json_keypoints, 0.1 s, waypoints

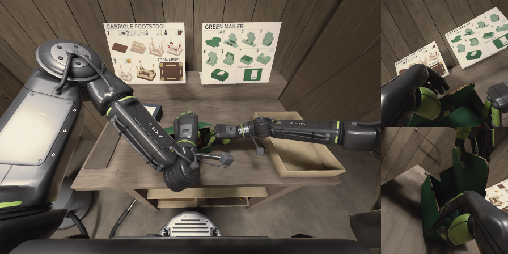R 426 -94 918, 5 49 -87, 7 87 49, 5, tips 14 34 123, 27 51 124, 9 58 125, -10 42 58, -22 41 52. L 416 -20 1057, 65 -17 -74, -76 -9 -65, 24, tips 15 -27 124, 21 -66 125, 4 -66 125, -12 -67 121, -28 -68 109. Base. Head 0 49. Camera 101 -2 1410, 66 0 -75, 0 -100 0
{"right": {"points": [419.7, -153.0, 1022.3, 424.8, -104.7, 911.8, 426.4, -83.2, 924.1], "thumb": [13.9, 34.3, 123.4], "index": [27.2, 50.5, 124.3], "middle": [8.7, 57.8, 125.0], "ring": [-9.9, 42.3, 58.0], "little": [-21.8, 41.1, 52.5]}, "left": {"points": [337.6, -0.3, 1145.5, 399.5, -22.2, 1042.7, 432.5, -18.1, 1070.9], "thumb": [15.2, -27.3, 124.1], "index": [20.7, -66.2, 125.2], "middle": [3.8, -65.8, 125.3], "ring": [-12.4, -67.0, 121.3], "little": [-28.1, -67.8, 109.4]}, "base": [0.0, 0.0, 0.000], "head": [-0.002, 0.851]}

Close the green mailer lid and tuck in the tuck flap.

{"right": {"points": [419.4, -153.0, 1019.4, 423.8, -101.8, 910.5, 425.1, -84.5, 920.5], "thumb": [21.1, 67.2, 107.4], "index": [20.0, 37.3, 117.9], "middle": [5.1, 42.6, 116.9], "ring": [-9.9, 42.5, 57.8], "little": [-21.2, 41.1, 53.1]}, "left": {"points": [338.0, -0.6, 1145.5, 402.4, -22.1, 1044.9, 430.2, -18.6, 1068.7], "thumb": [15.2, -31.3, 124.2], "index": [20.7, -62.2, 125.2], "middle": [3.8, -60.8, 125.3], "ring": [-12.4, -63.0, 121.3], "little": [-27.1, -61.8, 109.4]}, "base": [0.5, 0.1, 0.000], "head": [0.004, 0.838]}
